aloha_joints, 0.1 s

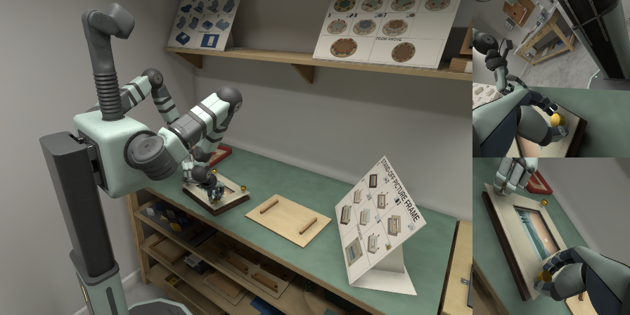R joints 118 3 27 138 28 53 3, 366 -100 928, 0 0 -100, 96 28 0, 22, tips 16 21 105, 20 54 105, 5 57 106, -8 34 52. L joints 120 10 5 110 -26 -26 -110, 376 114 929, 0 1 -100, 40 91 1, 31, tips 14 -18 105, 20 -62 105, 5 -62 105, -8 -34 54. Torso joints 825. Base. Camera -276 -909 1617, 62 65 -43, 72 -69 -1
[2.092, 0.170, 0.081, 1.918, -0.445, -0.458, -1.928, 0.39, 0.014, -0.018, 0.105, 0.020, -0.062, 0.105, 0.005, -0.062, 0.105, -0.008, -0.034, 0.054, 2.066, 0.054, 0.470, 2.414, 0.491, 0.917, 0.059, 0.27, 0.016, 0.021, 0.105, 0.020, 0.054, 0.105, 0.005, 0.057, 0.106, -0.008, 0.034, 0.052, 0.825, 0.000, 0.000, 0.000]

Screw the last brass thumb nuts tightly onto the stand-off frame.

[2.101, 0.215, 0.085, 1.975, -0.433, -0.348, -1.850, 0.47, 0.011, -0.013, 0.105, 0.020, -0.064, 0.105, 0.005, -0.063, 0.105, -0.008, -0.034, 0.055, 2.070, 0.185, 0.374, 2.413, 0.167, 0.893, -0.432, 0.31, 0.015, 0.019, 0.105, 0.020, 0.058, 0.105, 0.005, 0.060, 0.106, -0.008, 0.034, 0.052, 0.826, 0.000, 0.000, 0.000]
